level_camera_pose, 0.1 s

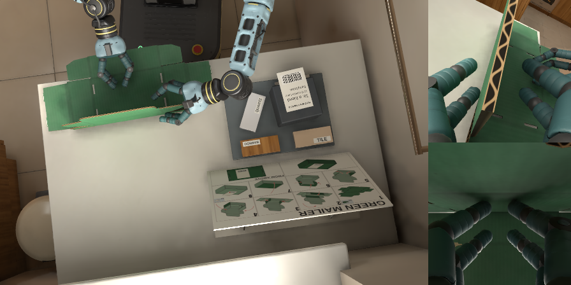R -274 1304 331, 15 55 -82, 98 0 18, 16, tips 19 -16 131, 19 16 131, -19 16 131, -19 -16 131. L -137 1227 243, -89 42 -16, -32 -35 88, 46, tips 19 31 131, 19 -31 131, -19 -31 132, -19 31 131. Base. Camera 2134, 0 99 12, 100 0 0
R432826333515555418598500518016t500500500i500500500m500500500r500500500 L466807311411542484468465588046t500500500i500500500m500500500r500500500 B500500500

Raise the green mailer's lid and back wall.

R431828333515556418598500518029t502497500i500509503 L466807305412545484460451577046t500500499i500500499m500500499r500500499
